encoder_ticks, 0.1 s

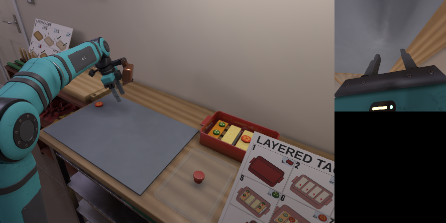R joints -51 6 92 -21 82 91, 536 468 101, 28 -21 -94, 60 80 0, 56. Camera 208 -360 620, 48 67 -57, 82 -56 3
1464,2116,3096,1812,2977,3082,56

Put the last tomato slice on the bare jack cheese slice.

1385,2144,3071,1818,2979,3110,56
